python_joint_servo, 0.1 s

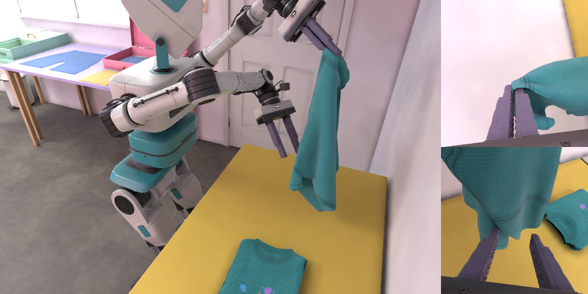R joints 118 -5 -109 83 -98 95 118, 546 -19 237, 56 -41 -72, -58 -81 0, 50. L joints 133 14 -91 65 -84 61 -43, 627 -33 570, 77 -42 -49, -54 0 -84, 4. Torso joints 313. Base. Camera 707 -893 811, -36 76 -54, 91 42 -1
right.servo_j([2.054, -0.083, -1.908, 1.444, -1.712, 1.652, 2.059])
right.gripper.move(0.050)
left.servo_j([2.314, 0.240, -1.593, 1.133, -1.468, 1.061, -0.757])
left.gripper.move(0.004)
torso.move(0.313)
base.move(0.000, 0.000, 0.000)

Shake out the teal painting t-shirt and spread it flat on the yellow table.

left.servo_j([2.315, 0.241, -1.593, 1.134, -1.468, 1.061, -0.756])
left.gripper.move(0.006)
